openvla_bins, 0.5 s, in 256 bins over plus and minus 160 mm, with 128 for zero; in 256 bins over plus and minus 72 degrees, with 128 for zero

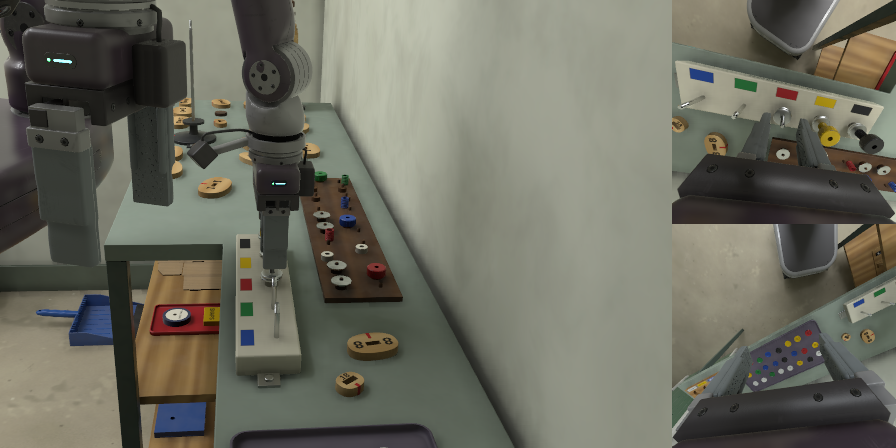R -145 -7 455, -6 92 39, 20 -37 91, 94. L -79 34 859, -6 92 39, -16 -40 90, 37. Base. Camera 442, 5 -92 -39

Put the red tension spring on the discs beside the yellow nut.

128 128 128 128 128 128 255 154 93 182 131 76 106 71 128 128 128
